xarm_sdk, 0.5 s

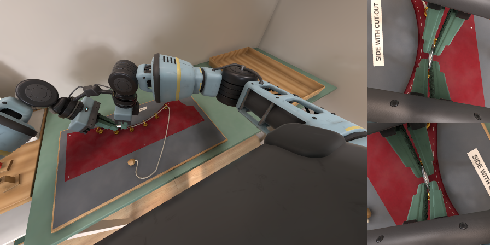R 559 41 60, 10 35 -93, 96 -29 -1, 6. L 570 77 61, -15 -52 -84, -96 27 0, 5. Base. Camera 208 -34 447, 53 -28 -80, -46 -89 0
right.set_servo_cartesian([559.4, 41.0, 60.5, -179.3, -21.3, 72.6])
right.set_gripper_position(46)
left.set_servo_cartesian([569.9, 76.9, 60.7, -179.9, -33.0, -105.9])
left.set_gripper_position(41)
base.move(0.0, 0.0, 0.0)

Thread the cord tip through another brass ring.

right.set_servo_cartesian([559.5, 41.1, 58.5, -179.1, -20.3, 72.5])
right.set_gripper_position(2)
left.set_servo_cartesian([570.7, 78.7, 58.3, -180.0, -33.0, -105.9])
left.set_gripper_position(249)
base.move(0.0, 0.1, 0.0)
